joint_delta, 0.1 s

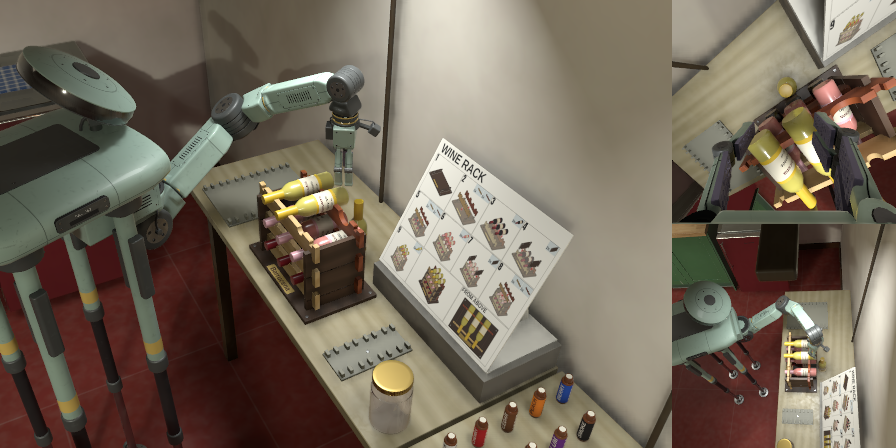R joints -2 119 70 73 69 116 -25, 622 -332 288, 5 2 -100, -82 -56 -5, 73. Torso joints 606. Base. Camera -532 -1263 1238, 61 51 -60, 65 -76 1

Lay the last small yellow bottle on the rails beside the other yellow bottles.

R508496528448452494413500 B500500500
